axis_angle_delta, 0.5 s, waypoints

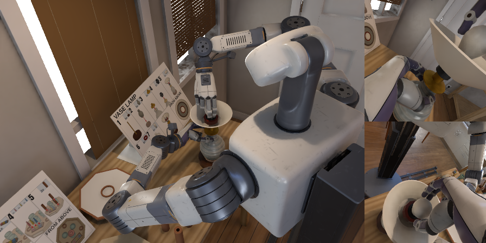R 449 -96 294, 0 1 -100, -81 58 0, 52, tips 15 13 124, 23 80 125, 7 80 125, -10 40 66, -21 39 59. L 453 -94 158, -60 -74 -31, -77 63 0, 36, tips 15 -20 124, 24 -69 126, 6 -72 126, -10 -43 56, -22 -42 51. Base. Camera -247 485 1066, 62 -40 -67, -61 -79 -9

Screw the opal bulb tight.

right position: 0.0 0.0 0.0; rotation: -0.01 -0.01 1.00 65.3; gripper: 5.2; thumb: 0.0 -0.1 0.0; index: 0.0 0.0 0.0; middle: 0.0 0.0 0.0; ring: 0.0 0.0 -0.1; little: 0.1 0.0 0.0
left position: 0.0 0.0 -0.1; rotation: 0.70 0.66 0.27 0.3; gripper: 2.1; thumb: 0.3 -2.5 -0.6; index: -0.1 1.2 -0.4; middle: 0.0 1.3 -0.5; ring: 0.0 0.0 0.0; little: 0.1 0.1 0.0
base: 0.0 0.0 0.0
